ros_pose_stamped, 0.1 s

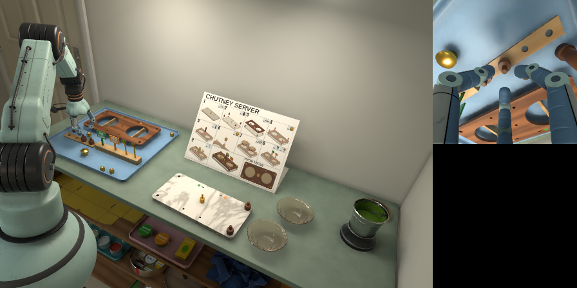R 447 376 71, 0 0 -100, 89 45 0, 32, tips 0 -24 146, 21 12 146, -21 12 146. Base. Camera -316 -653 831, 74 36 -56, 48 -88 7
pose: {position: {x: 0.4469, y: 0.3756, z: 0.0709}, orientation: {x: 0.524, y: 0.852, z: -0.001, w: 0.001}}
gripper: {position: 0.0322}
thumb: {thumb_x: 0.0000, thumb_y: -0.0243, thumb_z: 0.1463}
index: {index_x: 0.0206, index_y: 0.0117, index_z: 0.1460}
middle: {middle_x: -0.0211, middle_y: 0.0120, middle_z: 0.1461}
base: {forward: 0.0000, left: 0.0000, turn_left: 0.000}

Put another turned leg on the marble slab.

pose: {position: {x: 0.4474, y: 0.3748, z: 0.0649}, orientation: {x: 0.524, y: 0.851, z: 0.000, w: 0.001}}
thumb: {thumb_x: 0.0000, thumb_y: -0.0244, thumb_z: 0.1463}
index: {index_x: 0.0207, index_y: 0.0117, index_z: 0.1460}
middle: {middle_x: -0.0204, middle_y: 0.0124, middle_z: 0.1461}
base: {forward: -0.0001, left: -0.0002, turn_left: 0.000}
